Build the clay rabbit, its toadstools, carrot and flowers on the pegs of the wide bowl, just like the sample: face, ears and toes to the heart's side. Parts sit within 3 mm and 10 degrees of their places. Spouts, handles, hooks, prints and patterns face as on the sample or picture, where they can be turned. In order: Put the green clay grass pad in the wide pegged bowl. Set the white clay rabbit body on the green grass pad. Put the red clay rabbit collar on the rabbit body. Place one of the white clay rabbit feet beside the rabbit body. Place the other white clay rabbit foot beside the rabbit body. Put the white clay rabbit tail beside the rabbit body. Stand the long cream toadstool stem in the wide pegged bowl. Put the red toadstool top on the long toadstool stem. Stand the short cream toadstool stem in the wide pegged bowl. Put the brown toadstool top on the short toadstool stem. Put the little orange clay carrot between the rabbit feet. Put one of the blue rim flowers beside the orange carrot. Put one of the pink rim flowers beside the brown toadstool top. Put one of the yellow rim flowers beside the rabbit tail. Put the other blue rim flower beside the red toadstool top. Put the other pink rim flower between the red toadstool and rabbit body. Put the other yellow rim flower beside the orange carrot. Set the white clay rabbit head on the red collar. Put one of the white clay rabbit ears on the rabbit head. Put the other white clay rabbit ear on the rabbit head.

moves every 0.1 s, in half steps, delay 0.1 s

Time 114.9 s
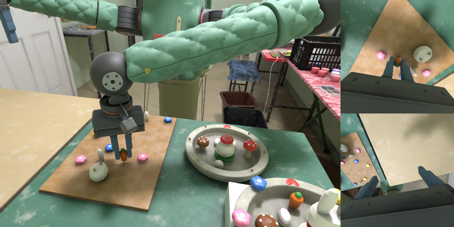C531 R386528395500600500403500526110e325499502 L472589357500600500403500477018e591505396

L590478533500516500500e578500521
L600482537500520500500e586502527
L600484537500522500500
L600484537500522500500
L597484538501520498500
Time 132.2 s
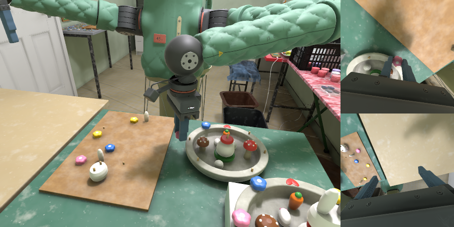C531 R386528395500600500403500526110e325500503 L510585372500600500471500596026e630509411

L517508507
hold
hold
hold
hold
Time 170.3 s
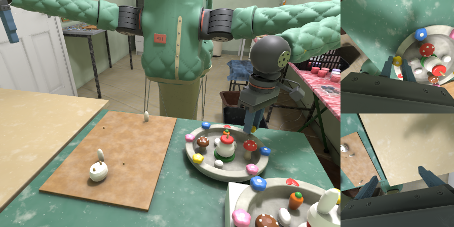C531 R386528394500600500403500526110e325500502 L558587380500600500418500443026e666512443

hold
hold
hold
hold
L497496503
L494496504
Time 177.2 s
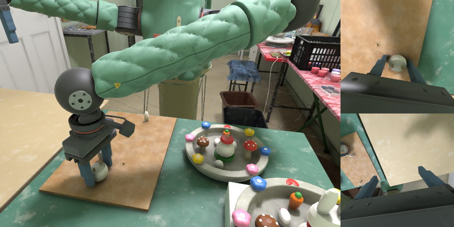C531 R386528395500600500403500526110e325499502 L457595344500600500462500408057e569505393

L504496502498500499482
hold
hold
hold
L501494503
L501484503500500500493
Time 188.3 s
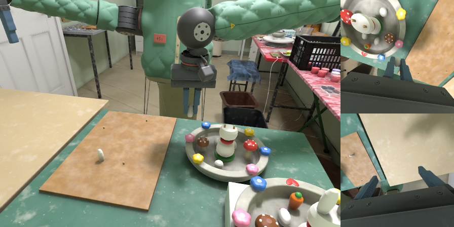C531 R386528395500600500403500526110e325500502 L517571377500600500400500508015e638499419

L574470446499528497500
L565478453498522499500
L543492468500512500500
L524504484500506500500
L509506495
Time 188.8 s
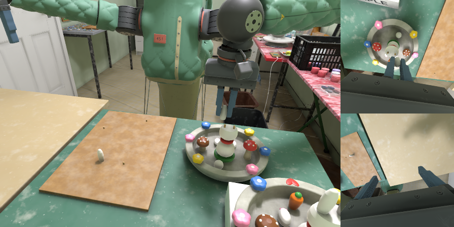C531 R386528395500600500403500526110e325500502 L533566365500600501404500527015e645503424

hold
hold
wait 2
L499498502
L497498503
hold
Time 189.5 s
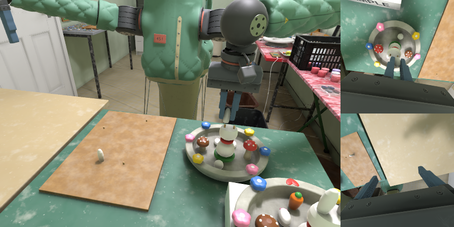C531 R386528395500600500403500526110e325500502 L534567365500600500404500528015e646503424

hold
L499496502
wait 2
L501500503
L502504501e490500492
L502506501e490500492
L499504502e490500492
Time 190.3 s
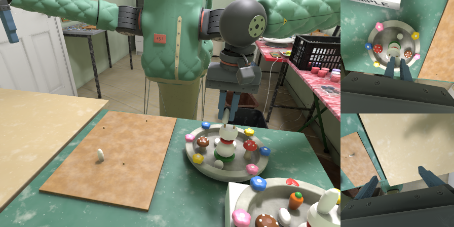C531 R386528395500600500403500526110e325499502 L534568365500600500404500528015e645503424

L499506502
L499506502
L501508503
L501506503
L501502503
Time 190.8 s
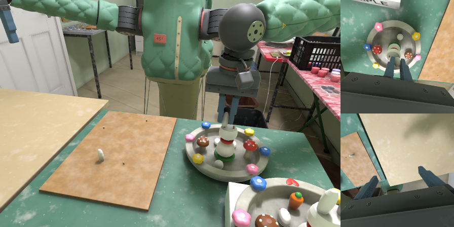C531 R386528395500600500403500526110e325500502 L533570365500600500404500528015e645503424

hold
hold
L499498502498500499510
L499498502500500500509
L501498503500500500500
hold
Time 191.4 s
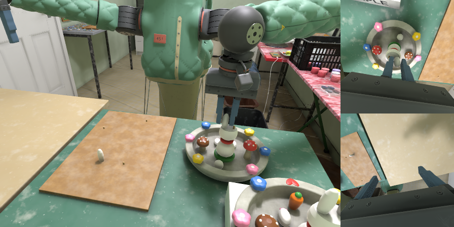C531 R386528395500600500403500526110e325500502 L533571365500600500404500528024e645503424

L501494503
L499482502
L499466502
L496446500500492500500
L488434502500486500500e480474492
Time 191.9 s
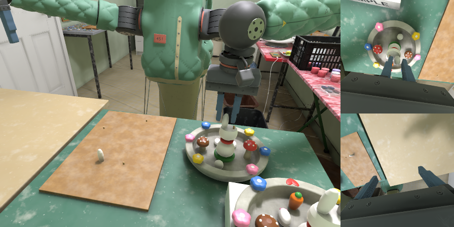C531 R386528395500600500403500526110e325500502 L533566365500600500404500527024e645502424

L474446500500480500500e469472485
L461474499500476500500e459482474
L445500497500472500500e447486465
L435516495500466500500
L428524496500462500500
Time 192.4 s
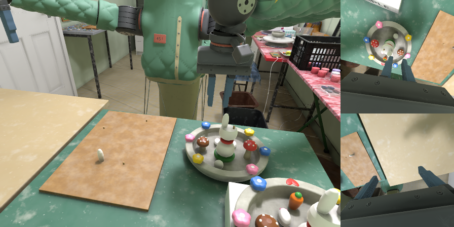C531 R386528395500600500403500526110e325500502 L523559364500600500400500506024e635495419

L427526498500462500500
L429524499499464502500e430496460
L430524497499462502500e427494461
L428524496497462501500
L428524496500462500500
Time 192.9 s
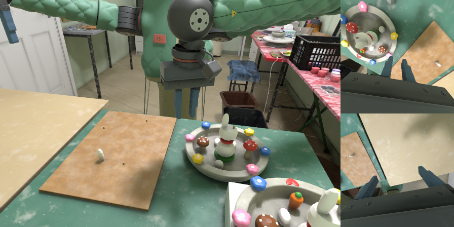C531 R386528395500600500403500526110e325499502 L504566362500600500404500471024e618493410

L428526496500462500500
L431524495499462502500e422502468
L430524497499462502500
L428522496499462502500
L430524497500462500500
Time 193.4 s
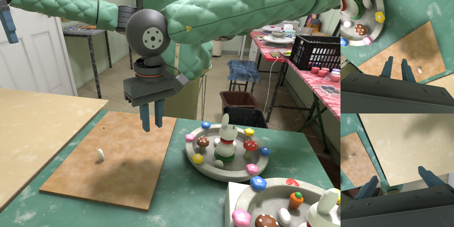C531 R386528395500600500403500526110e325499503 L484574361500600500421500439024e599493402

L429524495500462500500e416512474
L429526495498462499500e414508478
L432524496497464501500e415510480
L430524497499466502500
L430524497499470502500
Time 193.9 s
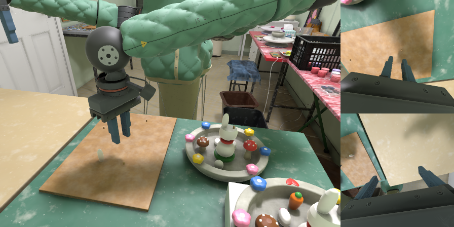C531 R386529395500600500403500526110e325499502 L465581359501600500446500416024e579493398

L443518496499480502500
L462510497499490502500
L483504499500496500500
hold
hold
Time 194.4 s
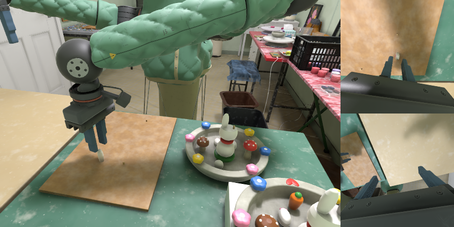C531 R386528395500600500403500526110e325499502 L453585358500600500458501409024e570496396

hold
hold
hold
L504498502
hold
hold
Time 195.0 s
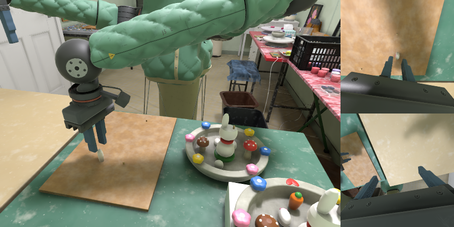C531 R386528395500600500403500526110e325499502 L453585358500600500458500409024e570496396

L504496502
hold
hold
L502508501
L502522501e483520493
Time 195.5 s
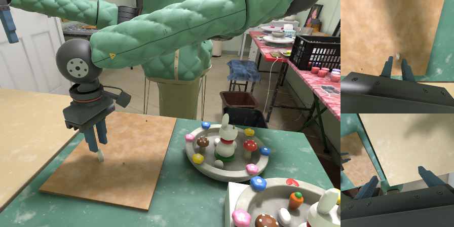C531 R386528395500600500403500526110e325499502 L454586358500600500458500409024e570496396

L504532502e483522493
L504532502
L504526502
L502516501
L502508501
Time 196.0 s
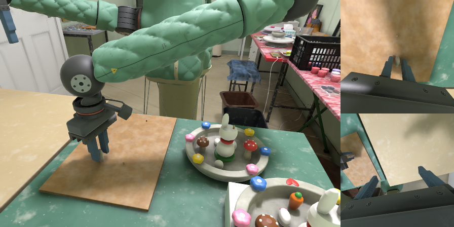C531 R386528395500600500403500526110e325499502 L454594358500600500458500409024e569499395

hold
hold
L503496503499498502484
hold
L502496501500500500500
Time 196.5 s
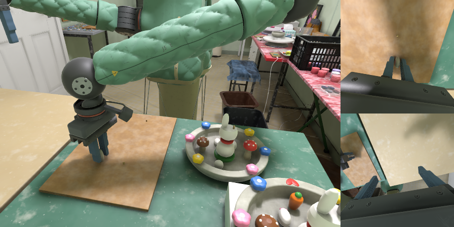C531 R386528395500600500403500526110e325499502 L454594358500600500459500409012e570499395

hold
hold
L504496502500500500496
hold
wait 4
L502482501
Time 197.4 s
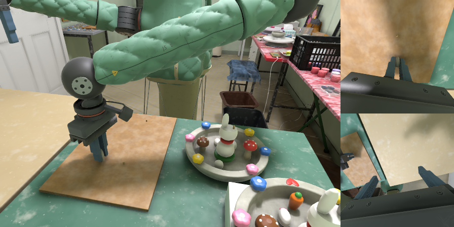C531 R386528395500600500403500526110e325499502 L454594358500600500458500409012e569499395

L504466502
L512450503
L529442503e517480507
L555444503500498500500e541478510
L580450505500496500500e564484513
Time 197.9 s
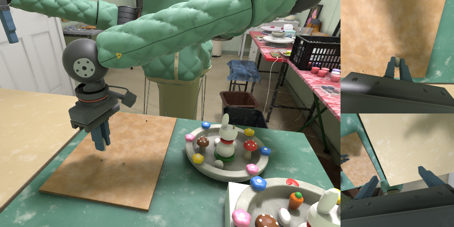C531 R386528395500600500403500526110e325499502 L460582359500600500459500409012e577493397

L597454507500496500500e579488517
L603452508500494500500e584488522
L605450508e585490524
L607448507500496500500e586490529
L605448506500494500500e582492532
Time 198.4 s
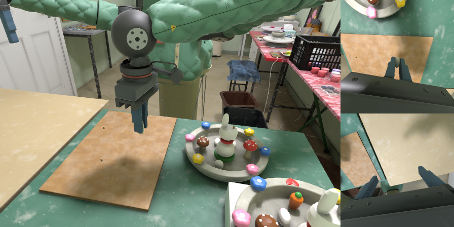C531 R386528395500600500403500526110e325499503 L486570360500600499463499407012e603487405

L605448506501494498500e581496533
L605450508503496499500e579502534
L605448506500496500500e579502539
L605450506500494500500e576502542
L605450508e571504542
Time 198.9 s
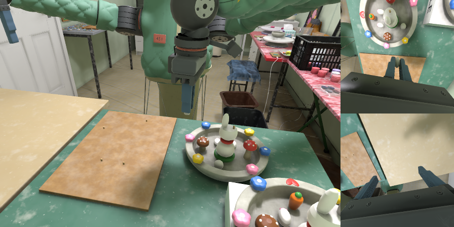C531 R386528395500600500403500526110e325500503 L514557362500600499467499405012e628485418

L601452507501496498500e568510541
L592460507501496498500e558512537
L574486504501496498500e543516526
L557518504500496500500e531522515
L535556504e517530501
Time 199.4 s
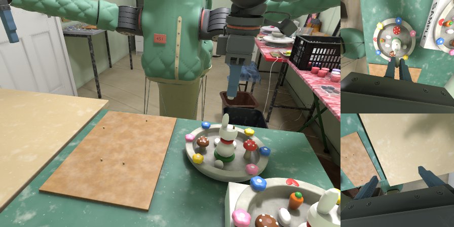C531 R386528395500600500403500526110e325500502 L536552363500600500471500404012e645489429

L521578502500498500500e506534490
L510572502
L503546503500498500500
L498520504
hold
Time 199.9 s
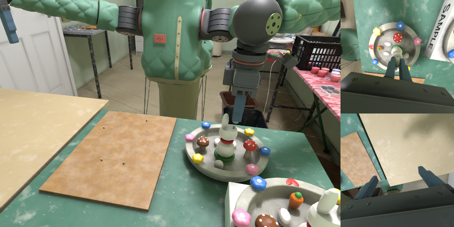C531 R386528394500600500403500526110e325500502 L539567363500600500472500404012e647495428

hold
hold
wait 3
L498498504
hold
L499496502
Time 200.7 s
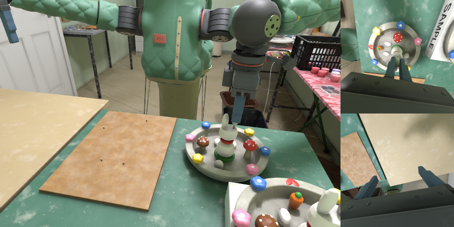C531 R386528395500600500403500526110e325500502 L539567363500600500472500404012e647495428

hold
hold
L499498502
L501502503
L502504501
L502506501
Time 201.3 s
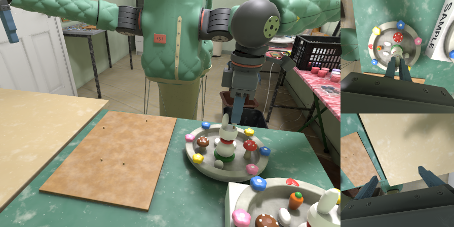C531 R386528395500600500403500526110e325500502 L539568363500600500472500404012e647495428

L499506502
L499506502
L499504502
L501504503
L501504503
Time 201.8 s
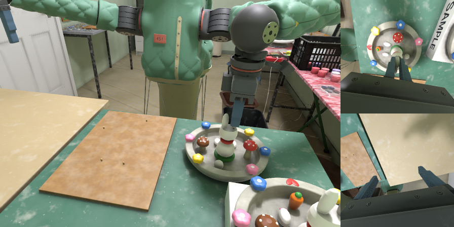C531 R386528395500600500403500526110e325500502 L539570363500600500472500404012e647496428

hold
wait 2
L499496502500500500510
L499496502500500500509
hold
L501498503
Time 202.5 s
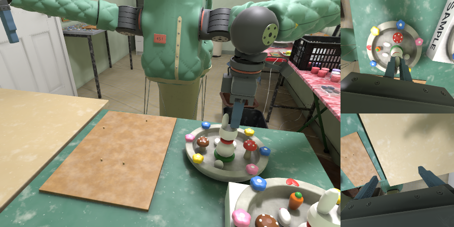C531 R386528395500600500403500526110e325500502 L539571363500600500472500404022e647496427

L501490503
L501476503
L501450503498500499540e488482497
L501420503498500499540e490468504
L507402505500500500540e494468508
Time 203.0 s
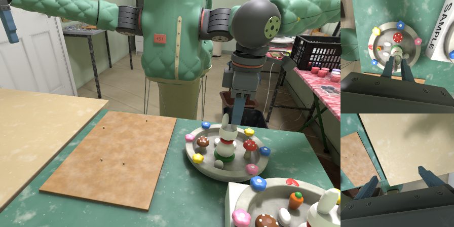C531 R386528394500600500403500526110e325500502 L539564363500600500472500404024e647493429

L519398506500500500540e503476514
L530412506500500500540e507482516
L530444506500500500535
L520470504
L509488504
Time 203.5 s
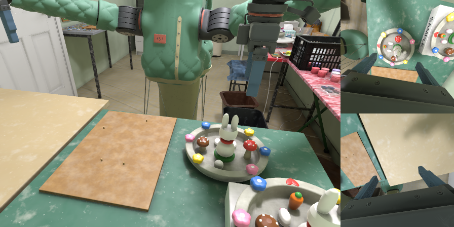C531 R386528395500600500403500526110e325500502 L545543364500600499472499404110e651489435

L501496503
hold
hold
hold
hold
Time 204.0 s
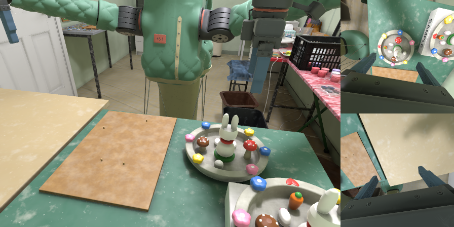C531 R386528394500600500403500526110e325500502 L545542364500600500472500404110e651489435

hold
hold
hold
hold
hold
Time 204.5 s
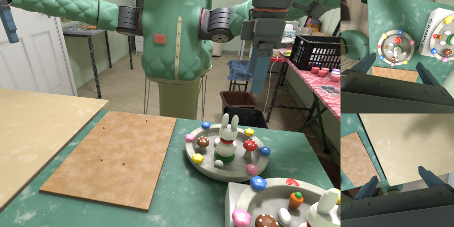C531 R386528395500600500403500526110e325500502 L545543364500600500472500404110e651489435

done
